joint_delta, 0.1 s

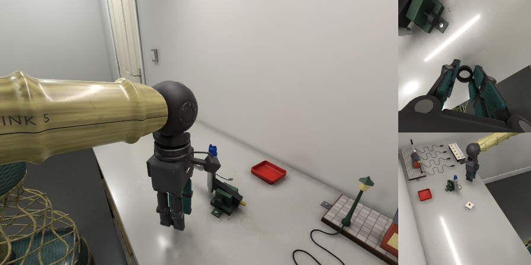R joints 134 64 43 101 -73 -81 -116, 701 -483 909, -1 0 -100, -58 -81 0, 29. Torso joints 503. Camera 655 -761 1225, 30 86 -42, 95 -32 1

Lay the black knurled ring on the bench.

R483504492508483528557471
